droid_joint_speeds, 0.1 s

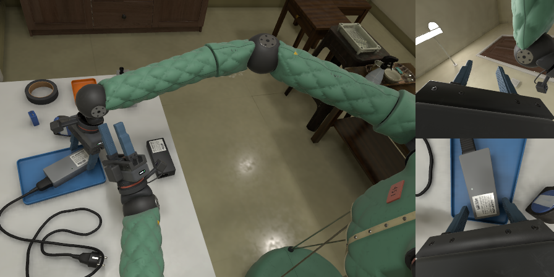R joints 92 7 -101 60 101 -65 163, 976 155 42, 10 26 -96, 93 -37 0, 76. L joints 98 49 -119 109 -73 -75 46, 849 181 286, 60 -35 72, 74 -11 -67, 54. Torso joints 563. Camera 575 554 872, 10 -62 -78, -90 -39 19

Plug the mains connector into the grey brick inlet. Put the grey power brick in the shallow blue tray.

[0.22, 0.10, 0.02, 0.17, 0.12, -0.13, 0.07, 0.31, 0.01, 0.00, 0.00, 0.01, 0.01, 0.01, 0.00, 0.51, -0.010]
